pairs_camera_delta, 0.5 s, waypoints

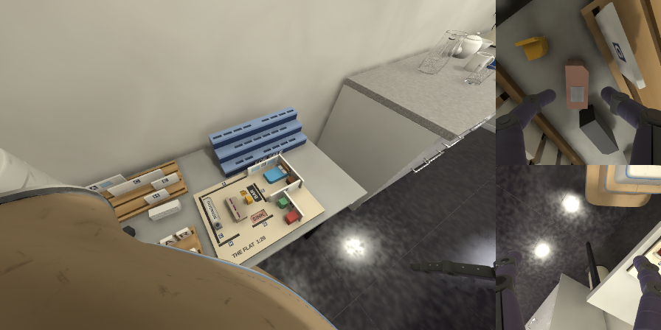R 393 226 309, 0 62 78, -88 -37 30, 126, tips 0 -74 146, 0 74 147. L -554 256 552, 0 62 79, -3 -79 62, 52, tips 0 35 146, 0 -34 146. Base. Head 29 52. Camera 662, 0 -62 -79

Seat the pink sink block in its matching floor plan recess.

R: position x=+0 y=+0 z=+0 rotation rx=+0.0 ry=-0.1 rz=+0.0 thumb thumb_x=+0 thumb_y=+0 thumb_z=+0 index index_x=+0 index_y=+0 index_z=+0 | L: position x=+3 y=-1 z=+1 rotation rx=+0.0 ry=+0.0 rz=+0.2 grip=-1 thumb thumb_x=+0 thumb_y=+0 thumb_z=+0 index index_x=+0 index_y=+0 index_z=+0 | base forward=+0 left=+0 turn_left=+0.0 | head pan=-0.1 tilt=+0.0
